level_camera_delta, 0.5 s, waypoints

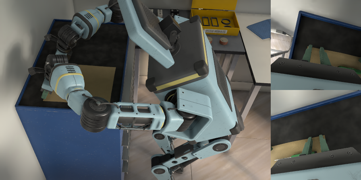R -365 983 1072, -42 91 3, 7 0 100, 24. L -381 982 882, -42 91 2, 6 1 100, 26. Base. Camera 1961, 2 73 68, 100 -3 0

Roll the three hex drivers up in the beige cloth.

R502506498500500500499 L502507504500500500500
